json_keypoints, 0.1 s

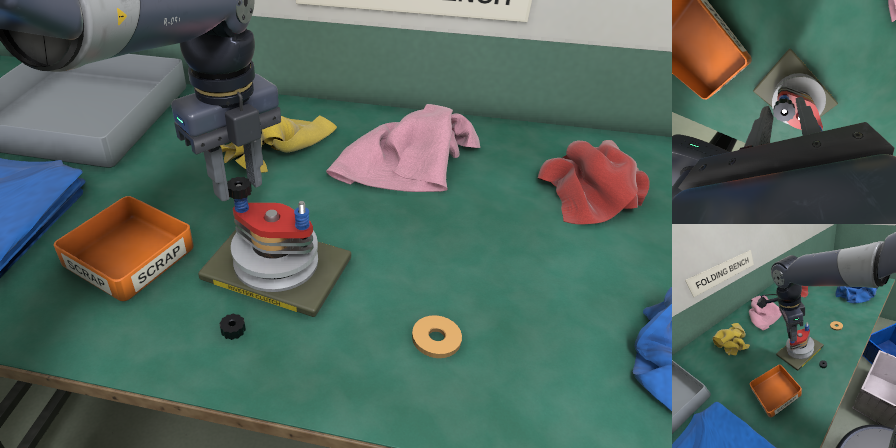R 576 -38 130, 0 -1 -100, 80 -60 0, 36. Camera 37 -313 559, 74 21 -64, 27 -96 0
{"arm": {"points": [576.5, -37.3, 250.5, 553.8, -21.5, 130.4, 598.4, -55.2, 130.5]}}

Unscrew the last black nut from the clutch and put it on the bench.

{"arm": {"points": [576.9, -36.8, 250.8, 570.2, -29.6, 130.7, 581.9, -45.8, 130.8]}}
